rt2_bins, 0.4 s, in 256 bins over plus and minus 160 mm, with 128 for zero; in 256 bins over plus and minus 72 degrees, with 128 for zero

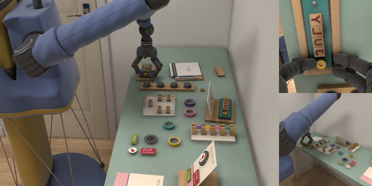R 530 161 21, -1 0 -100, 98 -21 -1, 32, tips 0 -29 159, 15 26 160, -15 25 160. Base. Camera 575 -1553 985, -5 84 -53, 100 3 -4

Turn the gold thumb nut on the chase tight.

0 105 123 128 128 128 128 211 128 129 128 128 128 128 128 128 128 128 128 128
